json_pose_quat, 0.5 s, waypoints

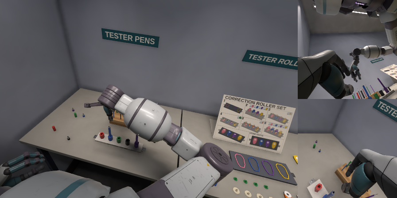R 606 -11 1030, 5 3 -100, 92 39 6, 12, tips 22 35 153, 23 81 155, 9 55 87. L 292 177 966, 78 -57 -26, -21 15 -97, 30, tips 22 -33 154, 30 -83 155, 6 -84 154. Base. Camera 74 -304 1598, 79 13 -60, 23 -97 8
{"right": {"position": [0.606, -0.011, 1.030], "rotation": [0.014, 0.550, 0.835, 0.025], "gripper": 0.012, "thumb": [0.022, 0.035, 0.153], "index": [0.023, 0.081, 0.155], "middle": [0.009, 0.055, 0.087]}, "left": {"position": [0.292, 0.177, 0.966], "rotation": [0.273, -0.360, 0.708, -0.543], "gripper": 0.030, "thumb": [0.022, -0.033, 0.154], "index": [0.030, -0.083, 0.155], "middle": [0.006, -0.084, 0.154]}, "base": [0.000, 0.000, 0.000]}

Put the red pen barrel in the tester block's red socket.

{"right": {"position": [0.725, -0.014, 1.064], "rotation": [0.019, 0.537, 0.843, 0.033], "middle": [0.008, 0.055, 0.092]}, "left": {"position": [0.293, 0.177, 0.966], "index": [0.030, -0.083, 0.154], "middle": [0.006, -0.083, 0.154]}}
